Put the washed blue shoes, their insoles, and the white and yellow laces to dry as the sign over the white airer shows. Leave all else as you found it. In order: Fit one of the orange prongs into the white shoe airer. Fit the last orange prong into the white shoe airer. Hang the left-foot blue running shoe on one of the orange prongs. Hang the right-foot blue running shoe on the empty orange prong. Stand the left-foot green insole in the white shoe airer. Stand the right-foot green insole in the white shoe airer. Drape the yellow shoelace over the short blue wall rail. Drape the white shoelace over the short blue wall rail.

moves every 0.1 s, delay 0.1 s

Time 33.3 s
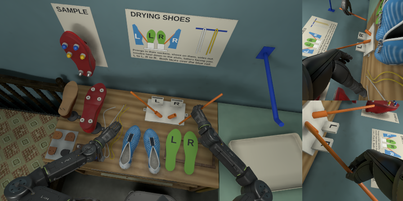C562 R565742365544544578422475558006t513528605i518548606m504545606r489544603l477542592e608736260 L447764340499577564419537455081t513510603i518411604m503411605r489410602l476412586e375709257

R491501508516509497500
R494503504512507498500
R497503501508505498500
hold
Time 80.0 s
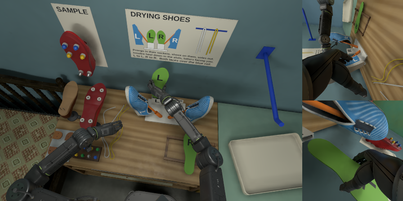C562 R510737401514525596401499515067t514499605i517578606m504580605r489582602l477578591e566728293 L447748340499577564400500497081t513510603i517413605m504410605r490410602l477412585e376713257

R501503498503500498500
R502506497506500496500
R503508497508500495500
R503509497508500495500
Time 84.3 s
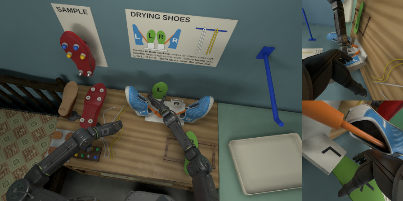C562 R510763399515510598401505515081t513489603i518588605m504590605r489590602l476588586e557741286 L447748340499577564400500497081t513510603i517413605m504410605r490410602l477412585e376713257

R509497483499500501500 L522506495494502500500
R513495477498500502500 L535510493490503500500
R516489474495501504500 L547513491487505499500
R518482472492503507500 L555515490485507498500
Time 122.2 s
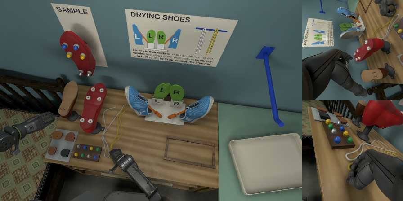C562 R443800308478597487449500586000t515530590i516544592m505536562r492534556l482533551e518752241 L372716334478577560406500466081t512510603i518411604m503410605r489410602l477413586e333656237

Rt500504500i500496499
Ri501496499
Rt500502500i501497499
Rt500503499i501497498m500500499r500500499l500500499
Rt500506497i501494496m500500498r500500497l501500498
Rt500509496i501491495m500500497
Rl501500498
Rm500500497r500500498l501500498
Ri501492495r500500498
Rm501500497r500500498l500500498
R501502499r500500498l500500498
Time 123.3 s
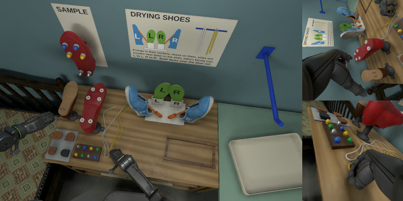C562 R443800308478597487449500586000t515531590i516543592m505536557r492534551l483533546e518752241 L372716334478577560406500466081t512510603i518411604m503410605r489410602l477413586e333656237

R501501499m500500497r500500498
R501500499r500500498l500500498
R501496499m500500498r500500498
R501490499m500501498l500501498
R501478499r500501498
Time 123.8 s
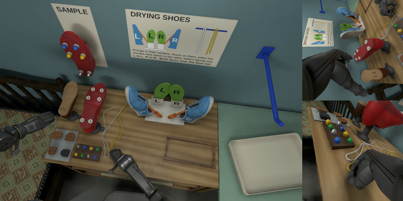C562 R443799308478597487449500586000t515531590i516543592m505536554r492534549l482533544e518752241 L372716334478577560406500466081t512510603i518411604m503410605r489410602l477413586e333656237

R501467499t500506497i501493496
R501456499t500504498i501495497l500501500e506497508
R501450499t500505498r499502500e512494518
R501447499t500506497i501494496e517490528
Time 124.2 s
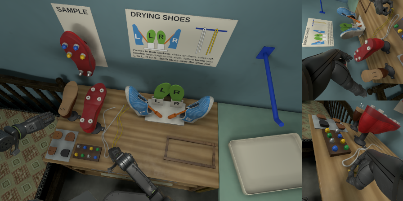C562 R443785308478597487449500586000t515530591i516544592m505537553r492535548l482534543e520751243 L372716334478577560406500466081t512510603i518411604m503410605r489410602l477413586e333656237

R501448499t500507497i501493496l500501500e519487534
R501456499i502493495r500501499e516487533
R501466499t501508496i502492495e510490525
R501479499t501509495i502491494e504494515
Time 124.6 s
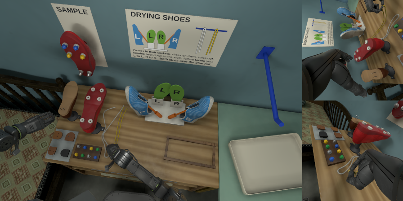C562 R443770308478597487449500586000t515531591i516544592m505537553r491536547l482535543e526747253 L372716334478577560406500466081t512510603i518411604m503410605r489410602l477413586e333656237

Rt501508496i502492495
Rt500505498i501495497m500501499l500500499
Rt500504498m500501500r500499500l501500500
Rm500500501r500499501
Rl501499501
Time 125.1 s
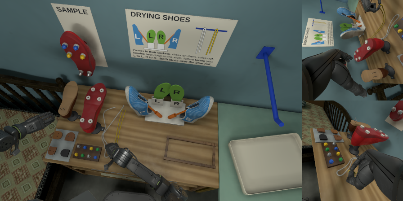C562 R443767308478597487449500586000t515530591i516543592m505538553r491536547l482535543e527747255 L372716334478577560406500466081t512510603i518411604m503410605r489410602l477413586e333656237

hold
Rm500500501r500500501
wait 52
R501495499
R502490499
R504480499e507491516
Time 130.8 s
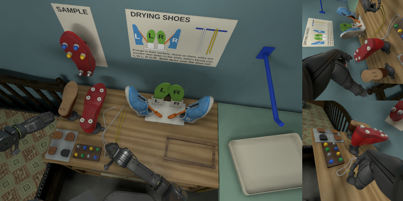C562 R443766308478597487449500586000t515530591i516543592m505538554r492535549l482534544e526747255 L372716334478577560406500466081t512510603i518411604m503410605r489410602l477413586e333656237

R508470499e516483527
R513458500499500499500e525472539
R518450500t500506498e530463546
R522445500499501499500t500506497i501494496m500500499r500500499e536449551
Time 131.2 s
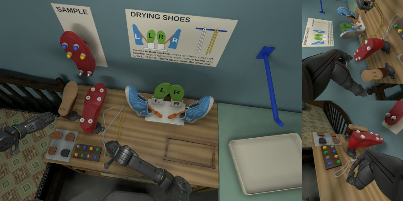C562 R447754308478597487449501586000t515531591i516543592m505538554r492535549l482534544e534739266 L372716334478577560406500466081t512510603i518411604m503410605r489410602l477413586e333656237

R527443499500502498500t501507496i502493495l500501499e542437551
R532443499501503498500t501508496i502492495r500501499e544428544
R536444499501504497500t501509495i502491494m500500499r500501499e543426533
R539445499501504497500e543426521
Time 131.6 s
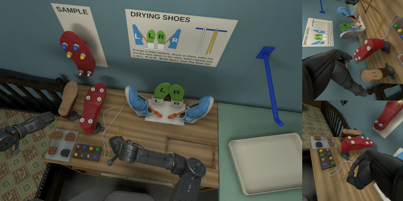C562 R455737308480597488451500587000t515531591i516543592m506538553r492536548l482535543e544723279 L372716334478577560406500466081t512510603i518411604m503410605r489410602l477413586e333656237

R541446499501504497500e542425510
R543449498501504497500e543424499
R545450497502504497500e543425487
R547452497502504498500e541430475
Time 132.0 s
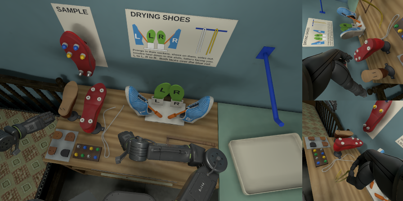C562 R471718308483598492456500590000t515531590i516543592m506537553r492536547l482535543e563691283 L372716334478577560406500466081t512510603i518411604m503410605r489410602l477413586e333656237

R548453496502504498500e541434464 Le500500501
R550455496502504498500e537442455
R551456495502504498500e534454449
R553458495503504498500e530471446
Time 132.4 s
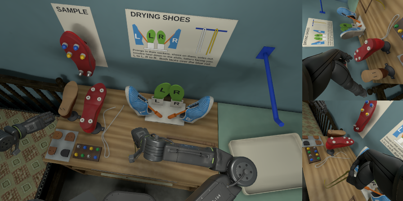C562 R485704308485599495460499592000t515531590i516543592m506537553r492536547l482535543e573675273 L372716334478577560406500466081t512510603i518411604m503410605r489410602l477413586e333655237

R554459494503504498500
R555462493503505498500
R556464493504505498500
R558466492504506498500
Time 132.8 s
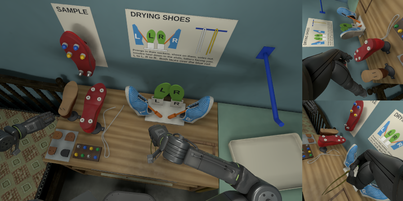C562 R504691306487599499465496594000t515531590i516543592m506537553r492536547l482535543e583668255 L372716334478577560406500466081t512510603i518411604m503410605r489410602l477413586e333655237

R559467492505506498500
R560469491505506498500
R561471491506506498500
R562474490506507498500
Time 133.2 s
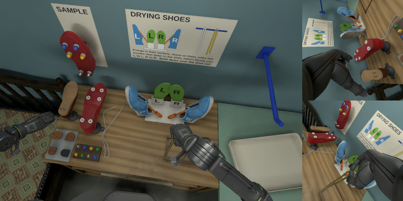C562 R526679303489599507472491596000t515531590i516543592m506537553r492536547l482535543e588670233 L372716334478577560406500466081t512510603i518411604m503410605r489410602l477413586e333655237

R563475490507507498500
R564477490507508498500
R565478490508508498500
R565480491508508498500
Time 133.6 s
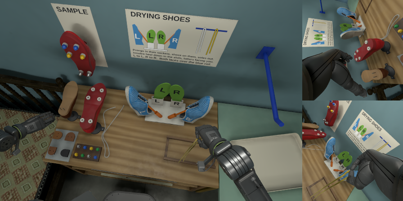C562 R548671301492598516481483597000t515531590i516543592m506537553r492536547l482535543e588674218 L372716334478577560406500466081t512510603i518411604m503410605r489410602l477413586e333656237

R564482491508508499500
R564484491508509499500e494503470 Le500501500
R564486492509509499500e492497470
R564487493509510498500e491492471
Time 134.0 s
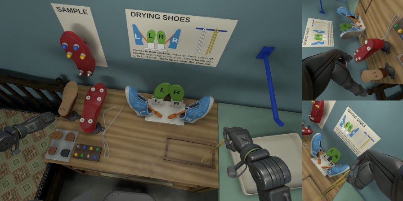C562 R567666299494597524489475596000t515531590i516543592m506537553r492536547l482535543e587675210 L372716334478577560406500466081t512510603i518411604m503410605r489410602l477413586e333656237

R563488494509510498500e493494477
R562490495509510498500e495497485
R560491496510509499500e497501491
R558492498510509499500e498502494
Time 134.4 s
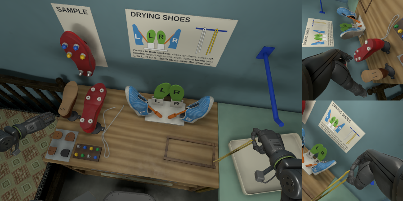C562 R591661297499593536500464593000t515531590i516543592m506537553r492536547l482535543e584674202 L372716334478577560406500466081t512510603i518411604m503410605r489410602l477413586e333656237

R554494499509509499500
R548496501508509498500
R542497502507508498500
R534498503506507498500
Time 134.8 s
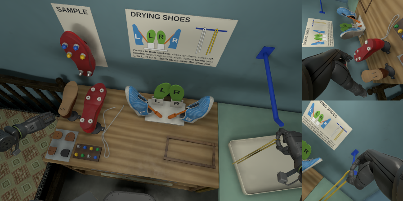C562 R609660298504589545508455589000t515531590i516543592m506537553r492536547l482535543e584674202 L372716334478577560406500466081t512510603i518411604m503410605r489410602l477413586e333656237

R526498502505505499500
R517498502
R510499501502502499500t501508496i502492495
R505499500t500505498i501495497
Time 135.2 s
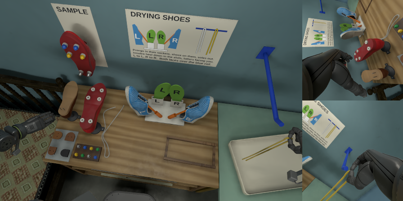C562 R616659299506587549512451586000t515531590i516543592m506537553r492536547l482535543e585674203 L372716334478577560406500466081t512510603i518411604m503410605r489410602l477413586e333656237

Rt500504498
R500499499501501500500m500500501r500499501l500499501
hold
Rm500500502
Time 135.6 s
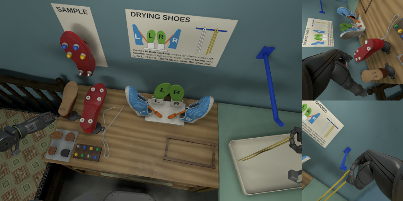C562 R617659299507587549513450586000t515531591i516543592m506537553r492536548l482535543e585674203 L372716334478577560406500466081t512510603i518411604m503410605r489410602l477413586e333656237

hold
hold
hold
hold
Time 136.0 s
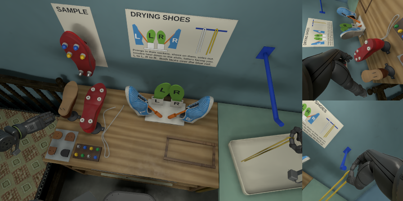C562 R617659299507587550513450586000t515531591i516543592m506537555r492535548l482534544e585674203 L372716334478577560406500466081t512510603i518411604m503410605r489410602l477413586e333656237

hold
hold
hold
hold
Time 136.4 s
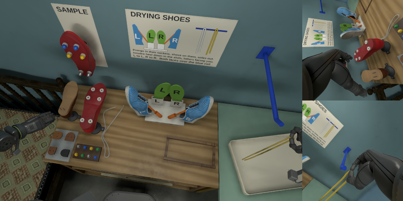C562 R617659299507587550513450586000t515531591i516543592m506537555r492535548l482534544e585674203 L372716334478577560406500466081t512510603i518411604m503410605r489410602l477413586e333656237

hold
hold
hold
hold
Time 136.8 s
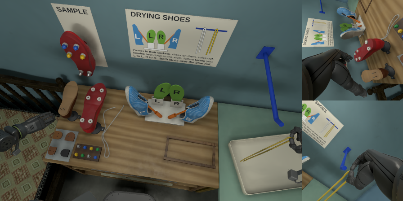C562 R617659299507587550513450586000t515531591i516543592m506537555r492535548l482534544e585674203 L372716334478577560406500466081t512510603i518411604m503410605r489410602l477413586e333656237

hold
hold
hold
hold
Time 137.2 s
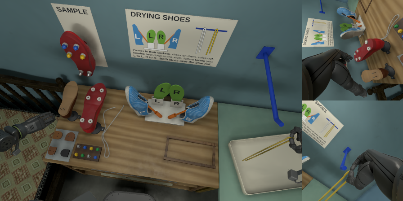C562 R617659299507587550513450586000t515531591i516543592m506537555r492535548l482534544e585674203 L372716334478577560406500466081t512510603i518411604m503410605r489410602l477413586e333656237

hold
hold
hold
hold
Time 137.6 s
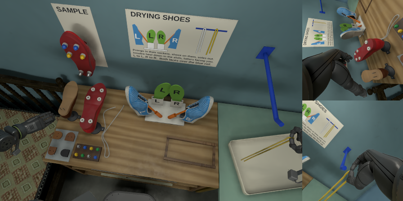C562 R617659299507587550513450586000t515531591i516543592m506537555r492535548l482534544e585674203 L372716334478577560406500466081t512510603i518411604m503410605r489410602l477413586e333656237

hold
hold
hold
hold
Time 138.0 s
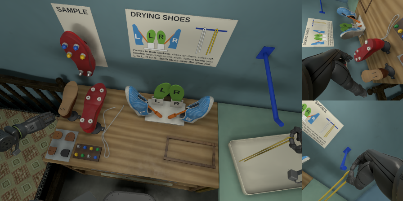C562 R617659299507587550513450586000t515531591i516543592m506537555r492535548l482534544e585674203 L372716334478577560406500466081t512510603i518411604m503410605r489410602l477413586e333656237

hold
hold
hold
hold
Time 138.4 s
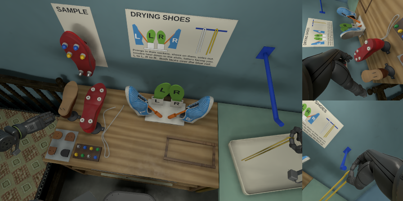C562 R617659299507587550513450586000t515531591i516543592m506537555r492535548l482534544e585674203 L372716334478577560406500466081t512510603i518411604m503410605r489410602l477413586e333656237

hold
hold
hold
hold
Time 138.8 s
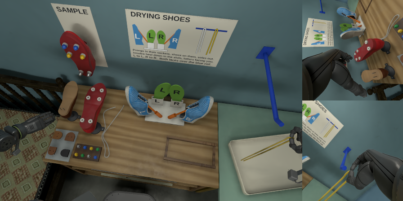C562 R617659299507587550513450586000t515531591i516543592m506537555r492535548l482534544e585674203 L372716334478577560406500466081t512510603i518411604m503410605r489410602l477413586e333656237

hold
hold
hold
hold
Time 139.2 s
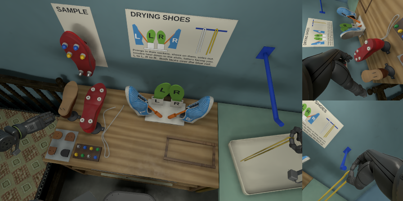C562 R617659299507587550513450586000t515531591i516543592m506537555r492535548l482534544e585674203 L372716334478577560406500466081t512510603i518411604m503410605r489410602l477413586e333656237

hold
hold
hold
hold
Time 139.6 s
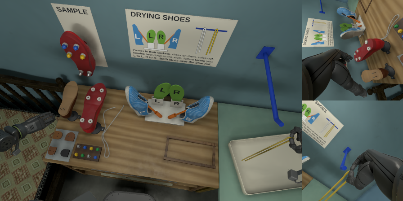C562 R617659299507587550513450586000t515531591i516543592m506537555r492535548l482534544e585674203 L372716334478577560406500466081t512510603i518411604m503410605r489410602l477413586e333656237

hold
hold
hold
hold
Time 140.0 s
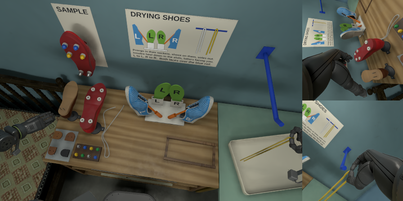C562 R617659299507587550513450586000t515531591i516543592m506537555r492535548l482534544e585674203 L372716334478577560406500466081t512510603i518411604m503410605r489410602l477413586e333656237

hold
hold
hold
hold
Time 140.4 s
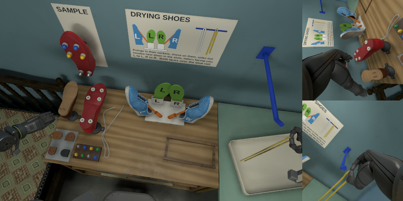C562 R617659299507587550513450586000t515531591i516543592m506537555r492535548l482534544e585674203 L372716334478577560406500466081t512510603i518411604m503410605r489410602l477413586e333656237

hold
R500499501
R500499505
R500499511
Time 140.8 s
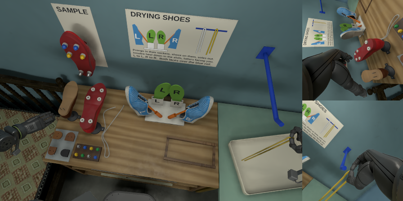C562 R617659300507587550513450586000t515531591i516543592m506537555r492535548l482534544e585674203 L372716334478577560406500466081t512510603i518411604m503410605r489410602l477413586e333656237

R500498516
R500498521
R501498523
R502499526500499500500
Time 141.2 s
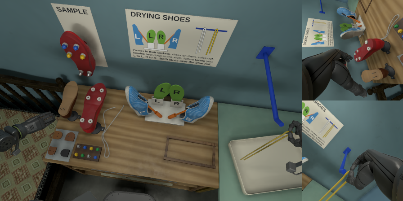C562 R617659305507587549513450586000t515531591i516543592m506537555r492535548l482534544e586673207 L372716334478577560406500466081t512510603i518411604m503410605r489410602l477413586e333656237

R502499527
R503501530499500500500
R504503532t500506498
R505505536498501500500t500506497i501494496m500500499
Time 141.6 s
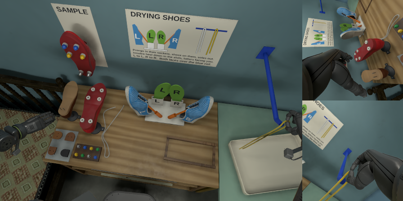C562 R619659317506587549512451586000t515531591i516543592m506537555r492535548l482534544e588673219 L372716334478577560406500466081t512510603i518411604m503410605r489410602l477413586e333656237

R506507539497500500500t500507496i501493495r500501499l500501499
R506509542496500500500t501508496i502492495m500500498
R506511543496500500500t500509495i501491494
R506511542495501500500
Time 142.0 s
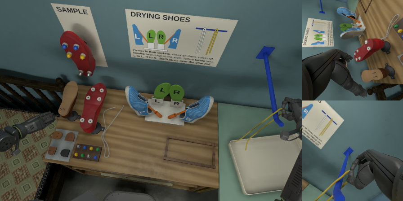C562 R621662329506589545512454588000t515531591i516543592m506537553r492536548l481535543e588672230 L372716334478577560406500466081t512510603i518411604m503410605r489410602l477413586e333656237

R506511541495501500500t501509495
R506510537495501500500
R505511532494500500500
R504511524493500500500
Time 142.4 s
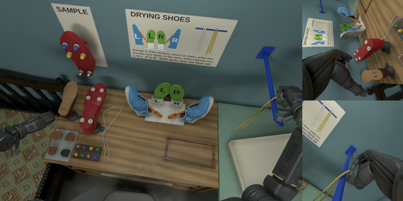C562 R623666343505592540513460591000t515531591i517543592m506537553r492536547l481535543e586671248 L372716334478577560406500466081t512510603i518411604m503410605r489410602l477413586e333656237

R503510517492500500500
R502508511494500500500
R501505507495501500500
hold
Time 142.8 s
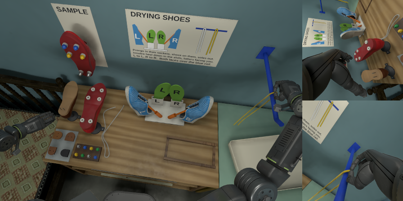C562 R625670349504595531513468594000t515531591i517543592m506537553r492536547l481535543e580667261 L372716334478577560406500466081t512510603i518411604m503410605r489410602l477413586e333655237

Rt500507497i500493496
Rt500504498i500495497
Rm500500501l501500501
Rt500505498r500499501
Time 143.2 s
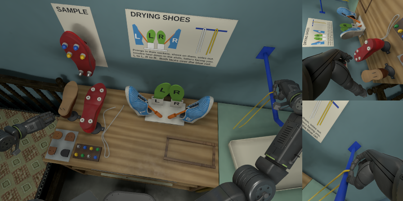C562 R625670350504595530514470594000t515530591i516543592m506537553r492536547l482535543e579666262 L372716334478577560406500466081t512510603i518411604m503410605r489410602l477413586e333655237

Rl501499501
Rm500500501
hold
R498500498
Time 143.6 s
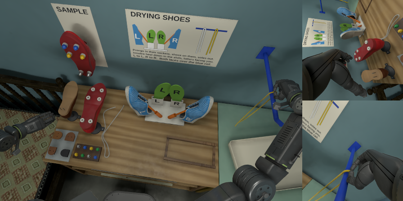C562 R625670350504595530514470594000t515530591i516543592m506537554r492535548l482534544e579666262 L372716334478577560406500466081t512510603i518411604m503410605r489410602l477413586e333655237

hold
hold
hold
hold
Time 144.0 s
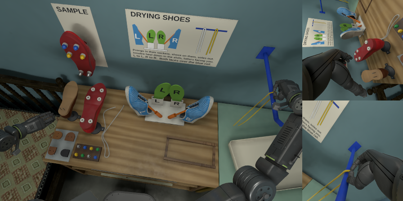C562 R624671350504595530514469594000t515530591i516543592m506537554r492535548l482534544e580667261 L372716334478577560406500466081t512510603i518411604m503410605r489410602l477413586e333655237

hold
hold
hold
hold
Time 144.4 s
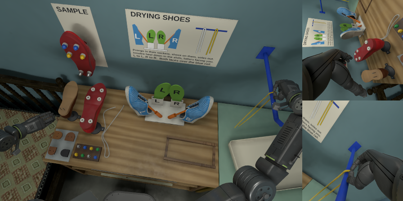C562 R624671350504595530514470594000t515530591i516543592m506537554r492535548l482534544e580667261 L372716334478577560406500466081t512510603i518411604m503410605r489410602l477413586e333655237

hold
hold
hold
hold
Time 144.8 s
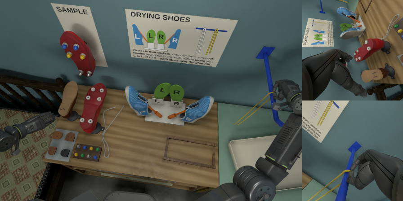C562 R624671350504595530514470594000t515530591i516543592m506537554r492535548l482534544e580667261 L372716334478577560406500466081t512510603i518411604m503410605r489410602l477413586e333655237

hold
hold
hold
hold
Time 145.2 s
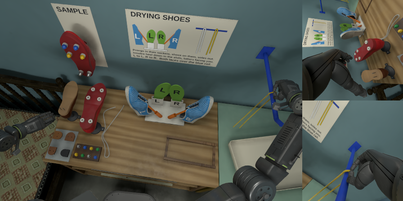C562 R624671350504595530514470594000t515530591i516543592m506537554r492535548l482534544e580667261 L372716334478577560406500466081t512510603i518411604m503410605r489410602l477413586e333655237

hold
hold
hold
hold
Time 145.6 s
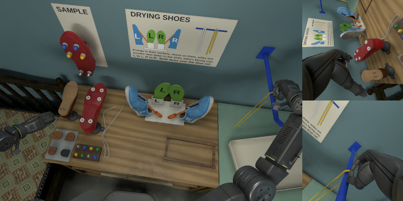C562 R624671350504595530514470594000t515530591i516543592m506537554r492535548l482534544e580667261 L372716334478577560406500466081t512510603i518411604m503410605r489410602l477413586e333655237

hold
hold
hold
hold
